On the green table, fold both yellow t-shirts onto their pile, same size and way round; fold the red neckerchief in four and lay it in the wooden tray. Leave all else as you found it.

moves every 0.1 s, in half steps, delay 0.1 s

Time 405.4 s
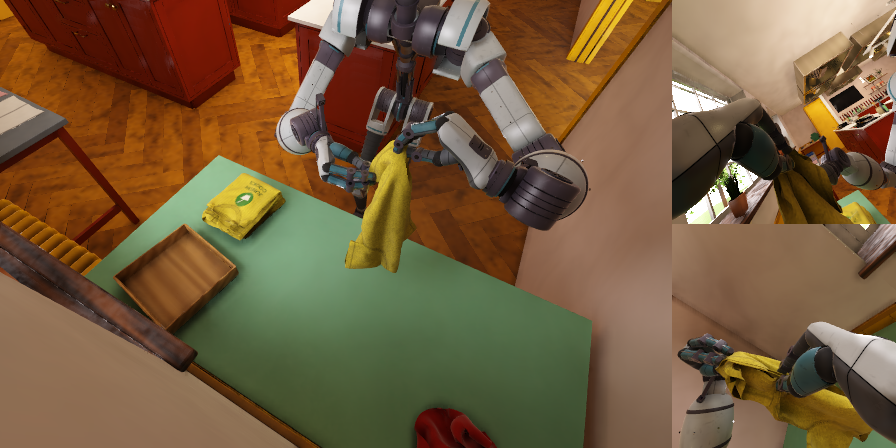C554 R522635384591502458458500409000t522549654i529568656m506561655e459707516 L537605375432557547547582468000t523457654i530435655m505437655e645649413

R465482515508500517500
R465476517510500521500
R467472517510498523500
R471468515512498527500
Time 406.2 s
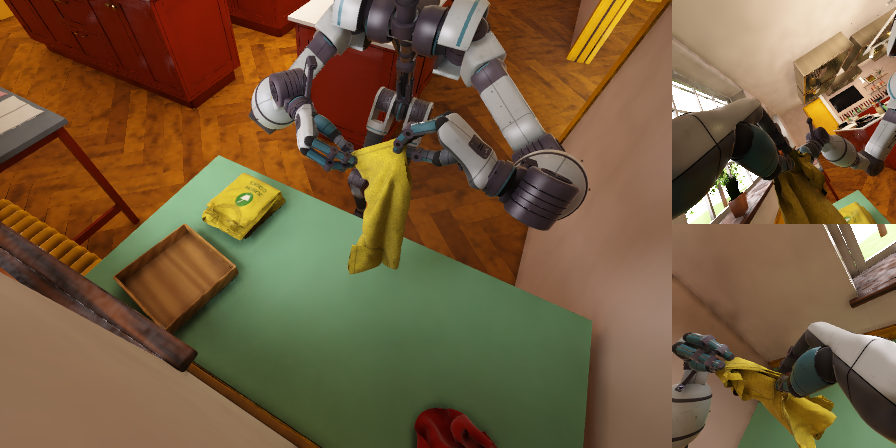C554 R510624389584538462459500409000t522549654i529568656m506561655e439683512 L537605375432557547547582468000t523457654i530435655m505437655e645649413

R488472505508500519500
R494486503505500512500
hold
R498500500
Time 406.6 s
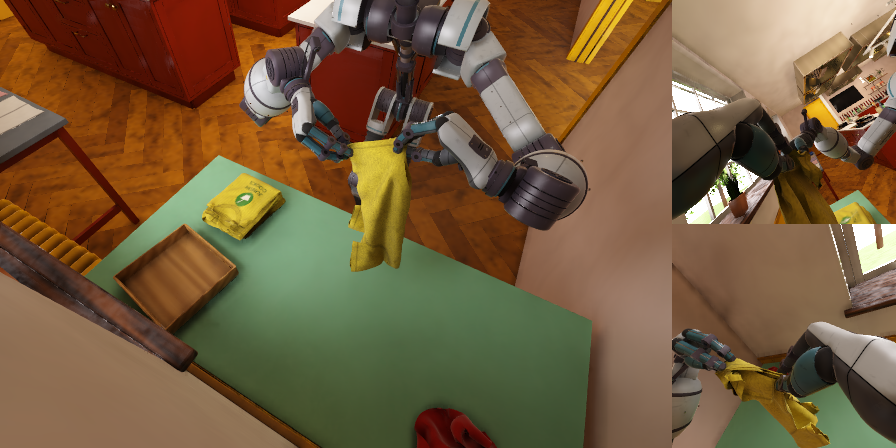C554 R508621390580547463459500409000t522549654i529568656m506561655e436675509 L537605375433557547547582468000t523457654i530435655m505437655e645649413

hold
hold
hold
hold
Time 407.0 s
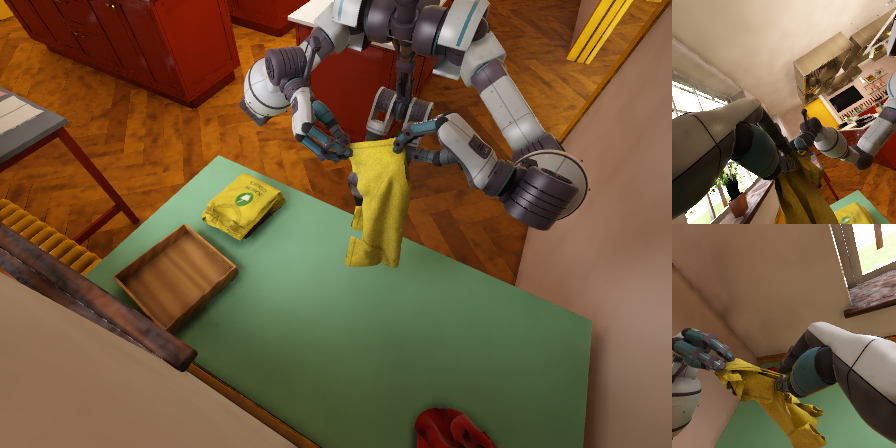C554 R508621390580547463459500409000t522549654i529568656m506561655e436675509 L537605375433557547547582468000t523457654i530435655m505437655e645649413

hold
hold
hold
hold
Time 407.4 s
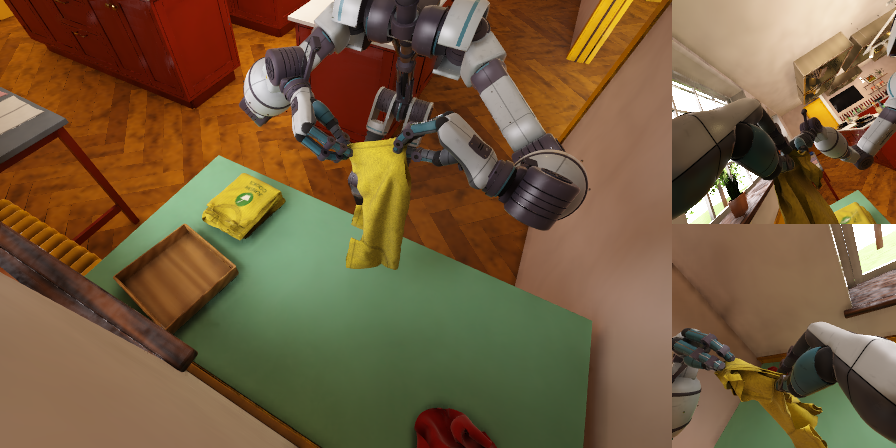C554 R508621390580547463459500409000t522549654i529568656m506561655e436675509 L537605375433557547547582468000t523457654i530435655m505437655e645649413

hold
hold
hold
hold
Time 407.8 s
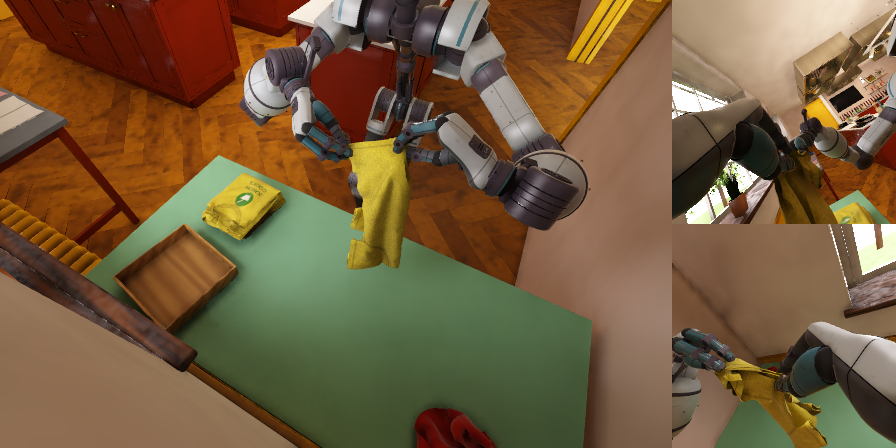C554 R508621390580547463459500409000t522549654i529568656m506561655e436675509 L537605375433557547547582468000t523457654i530435655m505437655e645649413

hold
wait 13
R498488500499500506500 L500494500e492506499
R496474502497500512500 L498488500500498500500e488508497
R492456503496500520500 L496482500e486506497
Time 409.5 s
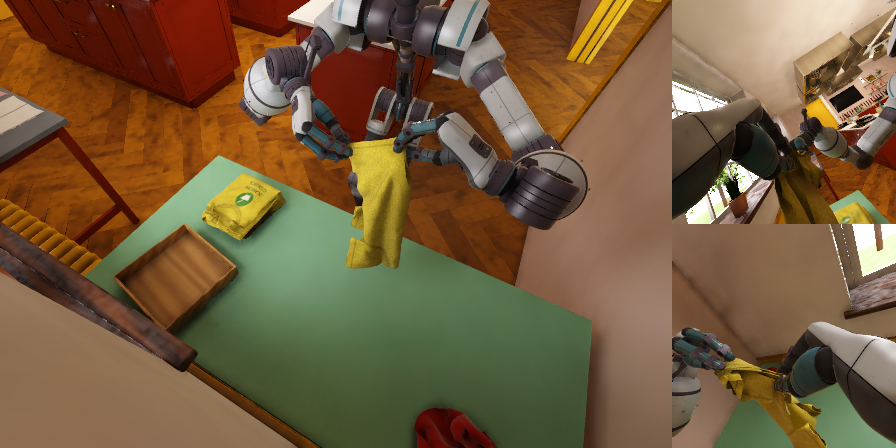C554 R508619390579549463459497409000t522549654i529568656m506561655e435673508 L537604375432557547547582468000t523457654i530435655m505437655e644650413

R490448505494500527500 L496478500498496498500e488502497
R490440505493498531500 L496474500498496498500e486500497
R492440505493498531500 L494474501498494500500e486502497
R492440503493500531500 L494474501e486502497
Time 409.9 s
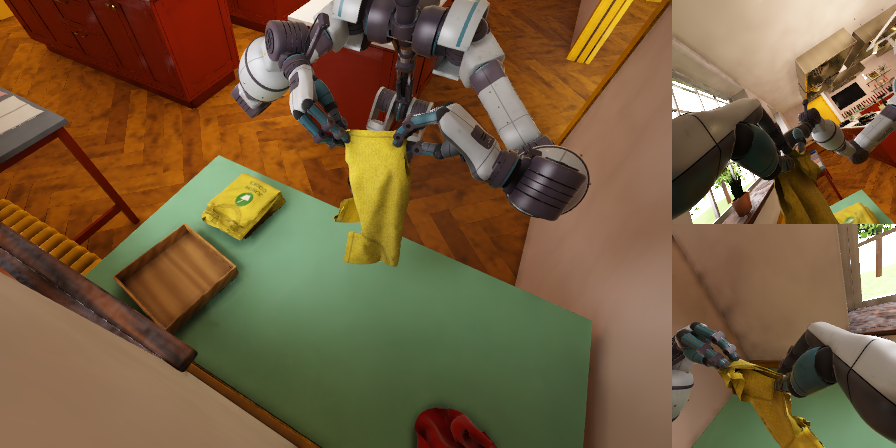C554 R505609391568562461461486409000t522550654i529568656m506561654e431660504 L535599375431558545548582468000t523457654i530435655m505437655e641650412

R492442503492500529500 L494476501500496500500e488502497
R494454503494500525500 L496480500500496500500e492498497
R496464502496500518500 L498484500
R498480502 L500490500500498500500
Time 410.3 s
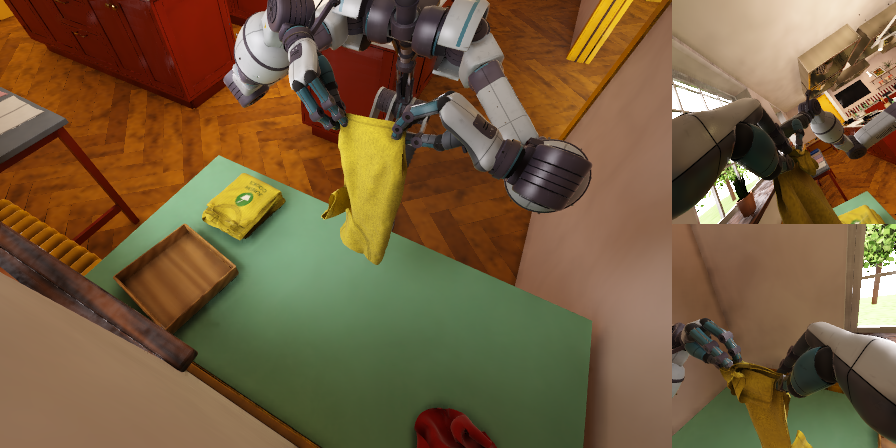C554 R504600391557571458465475410000t522550654i529568656m506561654e429649502 L534595375430558543549582469000t523457654i530435655m505437655e639650411

R498492502498500504500
hold
hold
hold
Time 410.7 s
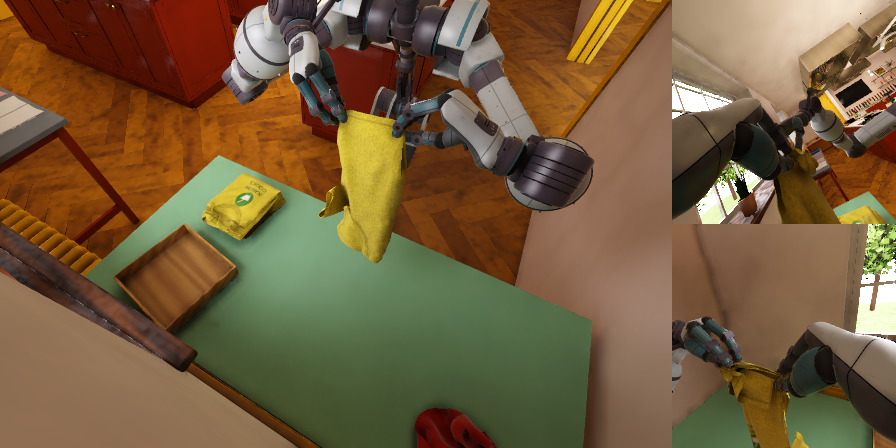C554 R503599391555572458465474410000t522550654i529568656m506561654e429648502 L534595375430558543549582470000t523457654i530435655m505437655e639649411

hold
hold
hold
hold
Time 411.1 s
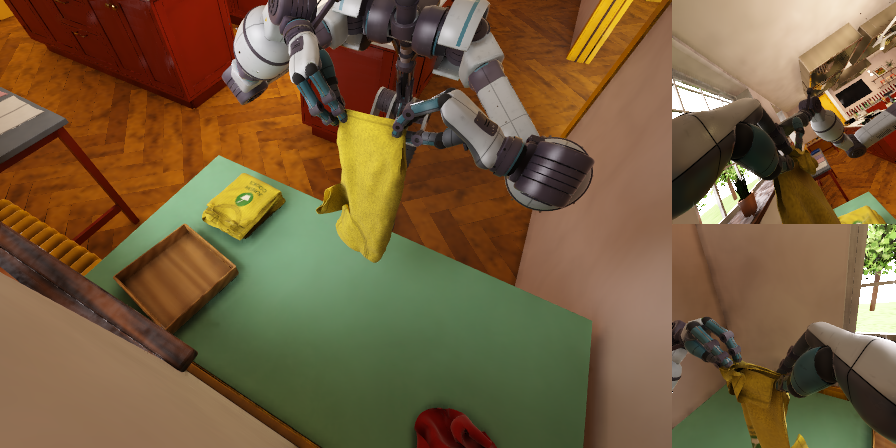C554 R503599391555572458465474410000t522550654i529568656m506561654e429648502 L534595375430558543549582470000t523457654i530435655m505437655e639649411

Lt500483494i500510496m501503497
Lt499498498i500494500m501489500
Lt498513499i500481500m501481500
Lt498517500i500477500m501478500
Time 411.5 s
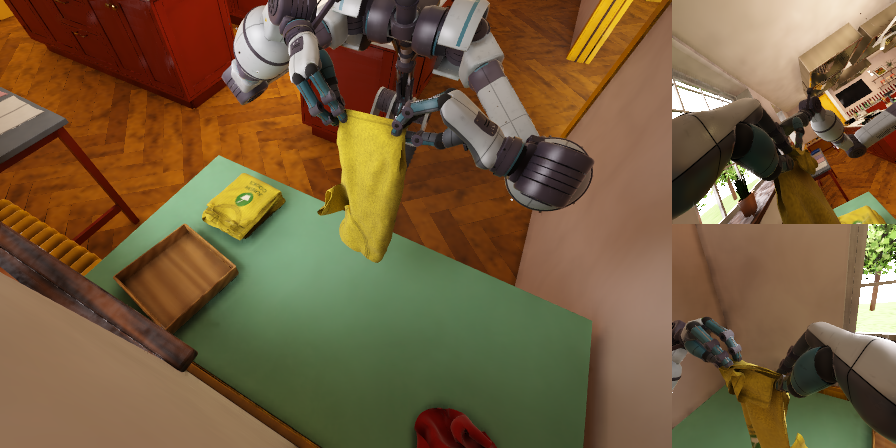C554 R503599391555572458465474410000t522550654i529568656m506561654e429648502 L534595375430558543549582470009t523457653i530429655m506427655e639649411

Lt499517500i500480499m500483499
Lt500508500i500491499
Lm500497500
Li500501500
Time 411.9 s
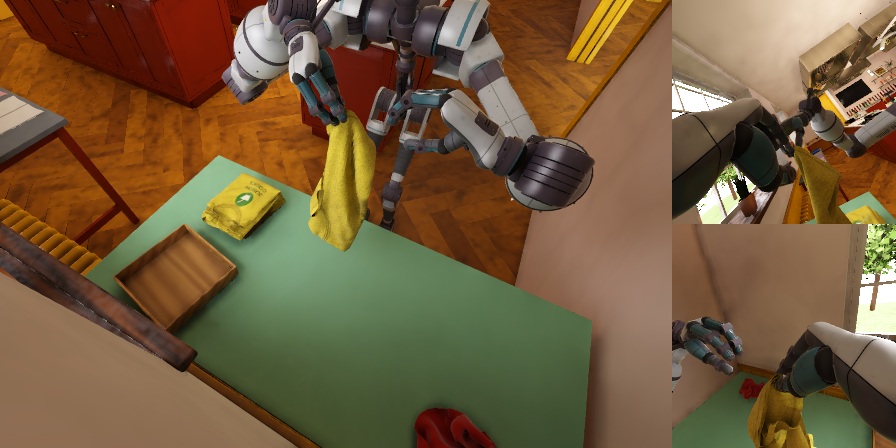C554 R503599391555572458465474410000t522550654i529568656m506561654e429648502 L534595375430558542549582470042t521473653i530410654m506411654e639649411

hold
hold
hold
hold
